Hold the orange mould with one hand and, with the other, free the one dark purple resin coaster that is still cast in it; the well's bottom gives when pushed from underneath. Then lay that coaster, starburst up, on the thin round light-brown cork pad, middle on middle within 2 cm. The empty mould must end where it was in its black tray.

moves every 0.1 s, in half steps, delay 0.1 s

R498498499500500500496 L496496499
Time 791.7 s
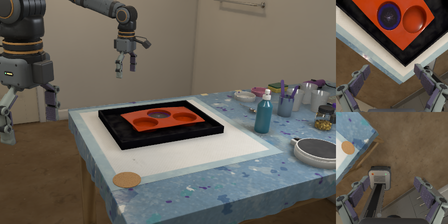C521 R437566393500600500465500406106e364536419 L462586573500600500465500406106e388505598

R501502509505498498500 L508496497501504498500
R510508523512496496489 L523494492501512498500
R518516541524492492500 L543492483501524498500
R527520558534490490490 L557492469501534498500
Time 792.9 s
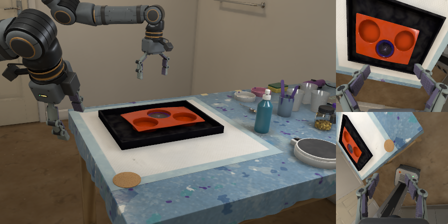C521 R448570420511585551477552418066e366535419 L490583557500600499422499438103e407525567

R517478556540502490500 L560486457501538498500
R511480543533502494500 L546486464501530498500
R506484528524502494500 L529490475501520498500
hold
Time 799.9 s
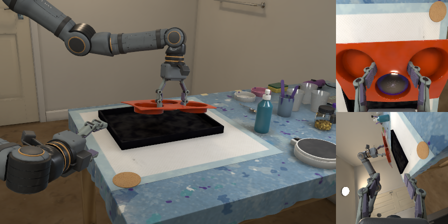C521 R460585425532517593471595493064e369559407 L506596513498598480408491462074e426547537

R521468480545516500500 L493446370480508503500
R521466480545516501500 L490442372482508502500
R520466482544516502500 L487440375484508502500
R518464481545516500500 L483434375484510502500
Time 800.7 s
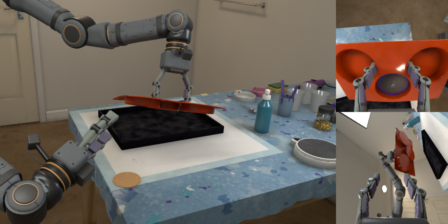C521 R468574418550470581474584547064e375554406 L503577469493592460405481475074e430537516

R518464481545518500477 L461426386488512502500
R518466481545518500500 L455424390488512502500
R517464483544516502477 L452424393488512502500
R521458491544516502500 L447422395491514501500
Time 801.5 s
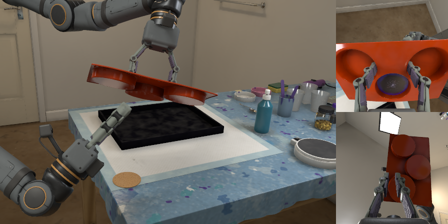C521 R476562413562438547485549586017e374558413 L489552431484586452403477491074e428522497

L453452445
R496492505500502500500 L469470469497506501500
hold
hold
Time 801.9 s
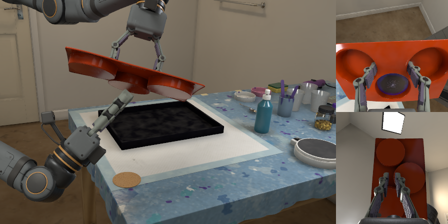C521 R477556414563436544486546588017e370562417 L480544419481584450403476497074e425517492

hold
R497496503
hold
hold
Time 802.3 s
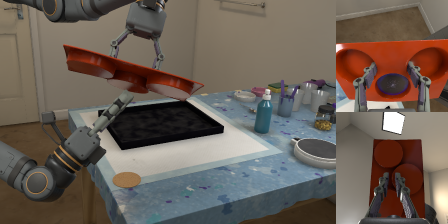C521 R477557415563436543487546588017e370562417 L480543419480584450403476498074e426516491

R497496503 L495498507
R496494505 L494498509
hold
hold
hold
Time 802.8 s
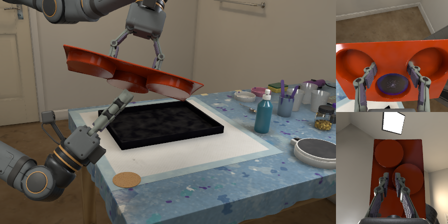C521 R477556415563436543487546588017e369563417 L480544420480584450403476498074e426517492

hold
R498484510
R499474519
R501468524
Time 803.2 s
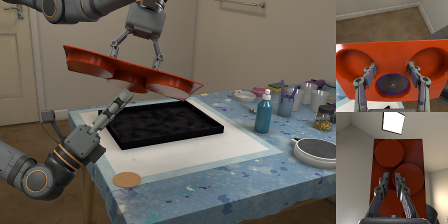C521 R477555415563436543487546588017e369563417 L480544420480584450403476498074e425517492

R502470522
R502472518
R502472516
R502468516
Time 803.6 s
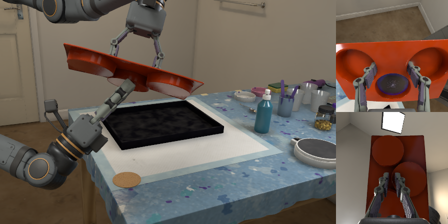C521 R477551418564436543486546588016e367565420 L480543420480585450403476498074e426517492

R503466519501500498500
R502468516
hold
R501474509
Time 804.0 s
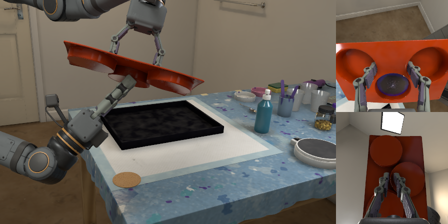C521 R478550420565437543486546588016e366566421 L481541420480585451403476499074e426515492

hold
hold
R502472507
R503468510
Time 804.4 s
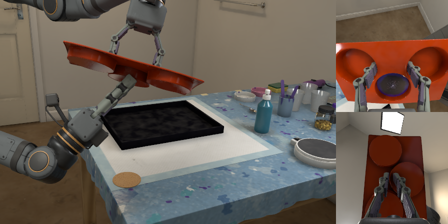C521 R478550420565437544486546588016e366566422 L481541420480585451403476499074e426515492

hold
R503470510
hold
hold
R503468510
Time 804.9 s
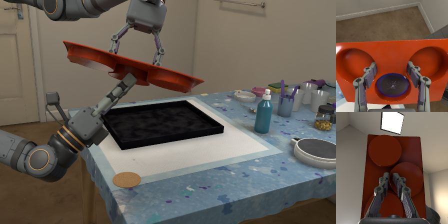C521 R478549421565438544486546587016e365566422 L481541420480585451403476499074e426515492

R502464512
hold
R503476510
hold
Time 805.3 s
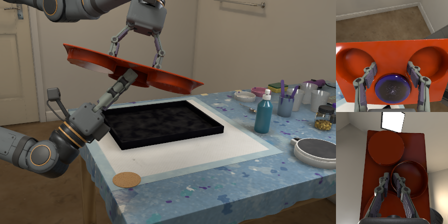C521 R478547421564437543486546588015e366566423 L481542420480584450403476498074e426516492

hold
hold
R499490504510502497500
R497496503517504496492
R497498503517504496492
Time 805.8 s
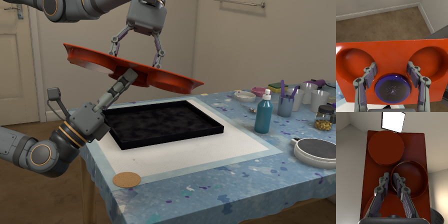C521 R478547421565436541487543589015e365566424 L481542420480584450403476498074e426516492

R499494504510502497492
R499492504503502497484
R499490502
hold
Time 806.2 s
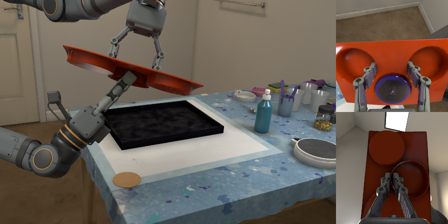C521 R478548421564433536489539592006e365566425 L480542420480585451403476498074e426516492

L494506498496498499522
L494506498498498499500
R500490506500500500500
hold
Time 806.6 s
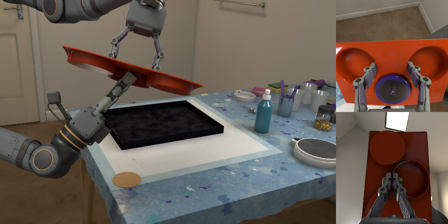C521 R478548421564432536489538592003e366566425 L480543420480584450403476498077e426517492

hold
hold
L497496503500500500504
L500482511
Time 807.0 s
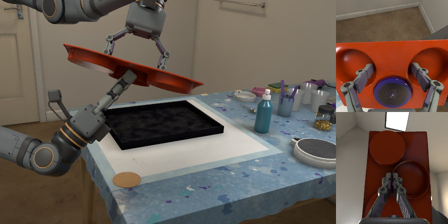C521 R478547421564432536489539592003e365566425 L480543420480584450403476498096e425517492

L505466521498500499503
L511464537487496501500
L513474548474492501500
L505496558467492502500
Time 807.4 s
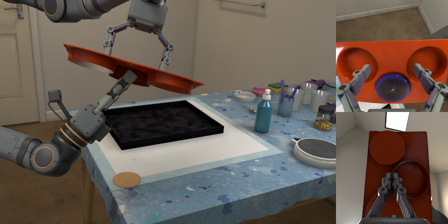C521 R478547421564433536489539592003e365566425 L482539422481584449403476498103e427517493

L496510561466492499500
L484518556472494500500
L479516548479496498500
L482510529487498499500
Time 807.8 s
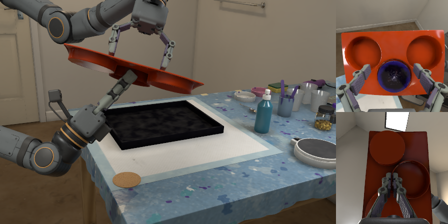C521 R478547422564433536489539592003e365566425 L482540432484573433403476498103e425534501

L488504515
hold
hold
hold
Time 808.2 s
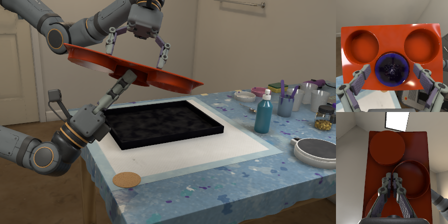C521 R478547422565433536489539592003e365566425 L480541435485569429403476498103e423541504

hold
hold
hold
L498496499
hold
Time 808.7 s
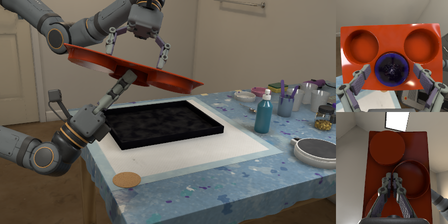C521 R478547422564433536489539592003e365566425 L480541435484569429403476498103e423540504

hold
L497498501
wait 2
L496506499500502500500
L497512497502504501500
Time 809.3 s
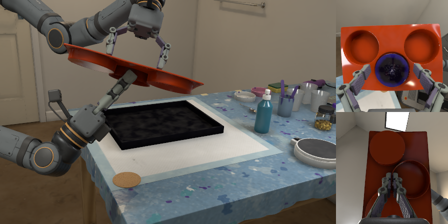C521 R478547421565433536489539592003e365566425 L480541435484569429403476498103e423540504

L495512496
L496506499
hold
hold
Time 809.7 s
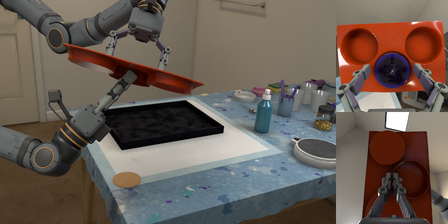C521 R478547421565433536489539592003e366566425 L480543434483569430403476500103e423540504

L497496503500502500460
L497498501500502500460
L497498501500500500460
L497498501
L497498501500500500460
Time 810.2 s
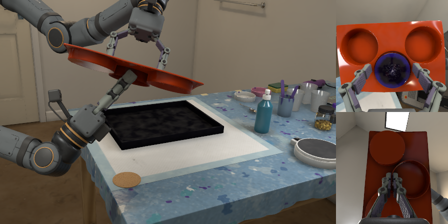C521 R478547421565433536489539592003e365566425 L480543434482569430403475500096e423540504

L496498500500500500490
L497498501500500500490
L497498501500500500490
L497496501
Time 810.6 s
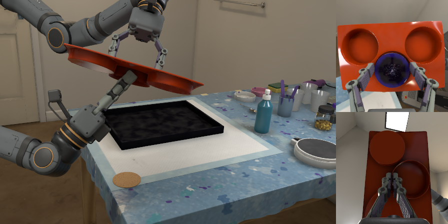C521 R478547421565433536489539592003e365566425 L480543435483569430403476500089e423540504

L497484503
L499468504
L499456504
L499454504
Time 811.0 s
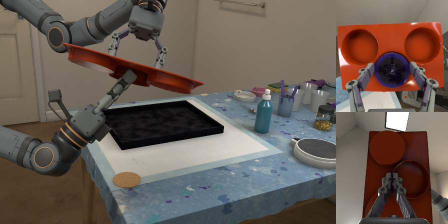C521 R478547421564433536489539592003e366566425 L480542435482569430403475500089e424539504

L497468503
hold
L497494501
hold
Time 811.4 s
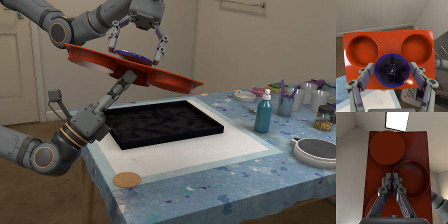C521 R478547421564433536489539592003e366566425 L481536435482569430403475500089e425536504

hold
L506484517499500497500
L515478538
L531492568502504494500
L539522591505506493500
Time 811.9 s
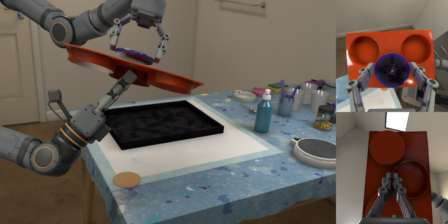C521 R478547421564433536489538592003e366566425 L482534437483569430403476500089e426535505

L543552605506508490500
L537568607509510488500
L526584598511514487500
L514596585516516487500
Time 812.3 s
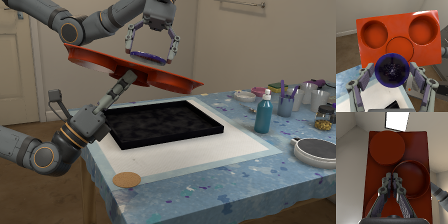C521 R478547422565433536489539592003e365566425 L490542455484573433402482504089e429538517

L500612560518518486500
L486622535520520487500
L476626508520518488500
L471626486521516489500
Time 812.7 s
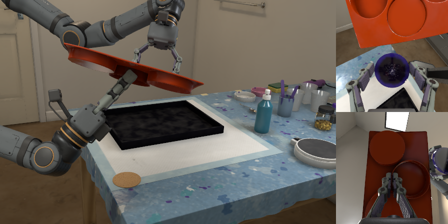C521 R478547422565433536489539592003e365566425 L491559465483579442402488512089e427543521

L466624472520514488500
L463622464520512488500
L459620458518512488500
L457616455516510487500
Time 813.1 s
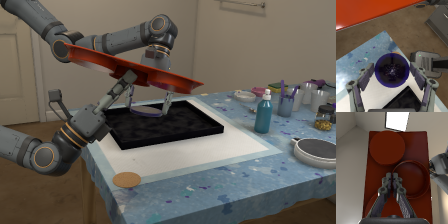C521 R478547422565433536489539592003e366566425 L486581462483587453402492521089e420550516

L456610453517510485500
L456602455514510486500
L457584462513510488500
L464564471509508488500
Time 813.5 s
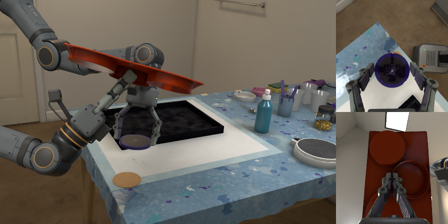C521 R478547422565433536489539592003e366566425 L479601454487592463404497526089e412555508

L478536485
L488516493
hold
hold
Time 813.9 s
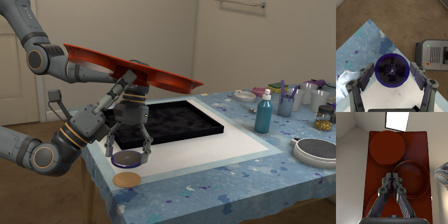C521 R478547421564433536489539592003e366566425 L475610450491594467404501530089e406558505

hold
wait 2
L499518502502500501500
L499538502
L499560502
